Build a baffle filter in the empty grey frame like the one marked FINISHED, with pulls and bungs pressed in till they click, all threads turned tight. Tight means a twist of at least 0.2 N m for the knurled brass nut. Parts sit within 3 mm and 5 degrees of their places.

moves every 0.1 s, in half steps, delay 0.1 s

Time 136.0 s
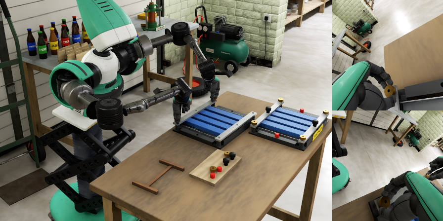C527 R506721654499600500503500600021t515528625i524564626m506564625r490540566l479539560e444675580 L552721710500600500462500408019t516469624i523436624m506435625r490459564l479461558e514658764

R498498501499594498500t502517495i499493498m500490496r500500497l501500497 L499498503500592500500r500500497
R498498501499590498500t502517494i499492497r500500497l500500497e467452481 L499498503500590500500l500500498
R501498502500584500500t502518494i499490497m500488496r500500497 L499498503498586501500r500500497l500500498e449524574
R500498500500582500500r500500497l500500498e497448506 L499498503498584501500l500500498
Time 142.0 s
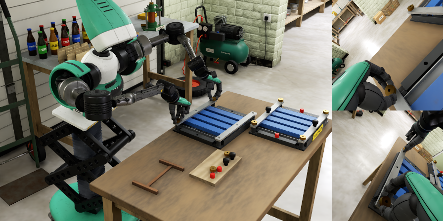C527 R506722655500600500565500576016t514531624i524561625m508563625r491541557l479541552e435663575 L552721710500600500416500445016t518468624i523437625m506437625r490459557l479459552e507662778

R501502497500554500500 L501502502500592500500t498472488r500499499l500499499
R501502497498536501500t506531487r500501499l500501500 L501502502500584500500
L501502502500560500500
L500502500498534501500
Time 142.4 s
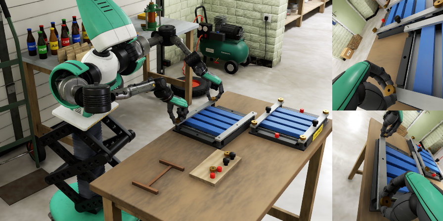C527 R506722655500600500590500544016t511531624i524560625m508564626r490542557l478541551e436659576 L552721710500600500400500503016t518468624i523437625m505437625r490458556l478458551e496669791

Rt509531487m497480492r500501499
Lt496472488r500499499
hold
hold
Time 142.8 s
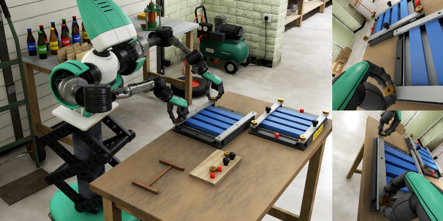C527 R506722655500600500590500543016t513531624i524560625m506563626r490543556l478542551e436658576 L552721710500600500402500518016t518468624i523437625m505437625r490457556l478458551e493671794

R503502496500516500500 L500502500500516500500
R503502496500530500500t508532486 L501502502500530500500
R502502499498534501500 L501502502500534500500t495472487
R502502499498534501500 L503502501500534500500
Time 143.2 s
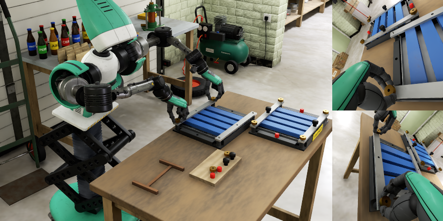C527 R506722655501600500595499530014t513531624i525560625m504561626r490543556l478542551e437658577 L552721710500600500405500531015t518467624i523437625m505437625r490457556l478458551e490672796

R502502499500534500500 L503502501500536500500
R502502499500532500500 L503502501500534500500
R502502499498522501500 L503502501500522500500t493473488
Rt510531486i496485494m501483491
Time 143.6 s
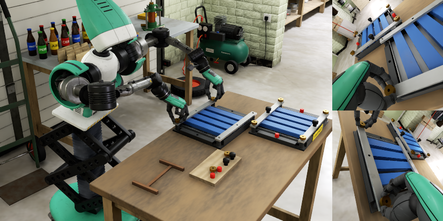C527 R506722655501600501600499509014t512532624i525560625m504562626r490543556l478542551e440658579 L552721710500600500414500551015t518467623i523437625m505437625r490457556l478458551e488673797

hold
hold
hold
R502502499501512502500 L501502502500514500500t492473488
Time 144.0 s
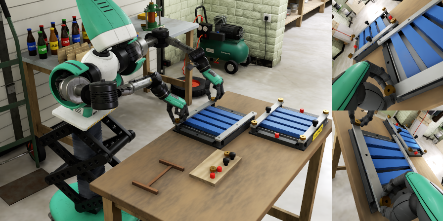C527 R506722655501600500600499506015t513531624i525559625m506562626r490543556l478542551e441657580 L552721710500600500415500553015t518467623i523437625m505437625r490457556l478458551e488674797

R501502497501524502500 L502504504501528502500
R499502498500530500500t512532486 L502504504501536502500
R499502498498530501500 L502504504500536500500t490473488
R502502499499528503500e519488519 L502504504500536500500
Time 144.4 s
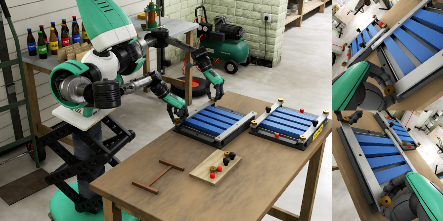C527 R506722655501600500599499489015t512532624i525560625m506562626r490543556l478542551e443657582 L552721710500600500427500569015t519467623i523436625m505437624r490457556l478458551e487674798

R501502497499528503500 L504504503500534500500
R501502497500518500500 L503504501500522500500
R501502497500508500500 Lt488473488i499515495m501513495
hold
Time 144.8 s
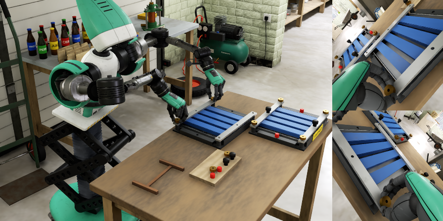C527 R506722655501600501597499475015t512531624i525560625m507563626r490543556l478542551e446656585 L552721710501600500441500581015t519467623i523436625m505438624r490457556l478458551e487674798

Rt513532486m499481491
Li497512496
hold
Rt511525491i496488496m498486494 Lt494480492i498508497m500511495
Rt504509498i498496499m499495498 Lt496493498i500503499m500504499
Rt500499500i500501500m500501500 Lt500501500i501500500m500499500
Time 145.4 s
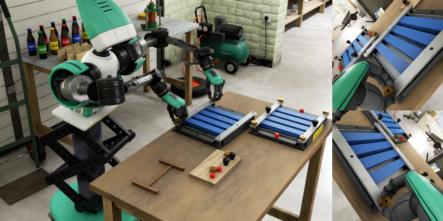C527 R506722655501600501597499475015t513531624i525560625m507563626r490543556l478542551e447656585 L551721710501600500441500581015t518467623i524438625m505436625r490457556l478458551e487674798

Rt500499500m501501500 Lt499501500i500499500
Rt501499500i500501500m501501500 Lt498502500i500499500m500498500
Rt501499500i500501500m500502500 Lt498502500i500498500m500498500
Rt501495499i499506499m500505499r500499501l500499501 Lt498506500i500494500m500494500r500501501l500501501
